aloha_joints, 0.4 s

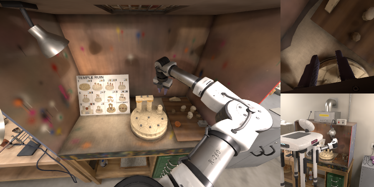R joints 64 107 -83 93 -89 90 -110, 793 -183 1048, 22 -19 -96, -64 -77 1, 33. Torso joints 626. Base. Head -2 36. Camera 257 -3 1433, 80 -3 -59, -4 -100 0
[1.125, 1.865, -1.448, 1.630, -1.549, 1.574, -1.926, 0.30, 0.626, 0.000, 0.000, 0.000, -0.039, 0.636]

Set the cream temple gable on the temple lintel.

[0.992, 1.801, -1.590, 1.269, -1.596, 1.590, -1.739, 0.30, 0.626, 0.000, 0.000, 0.000, -0.039, 0.636]
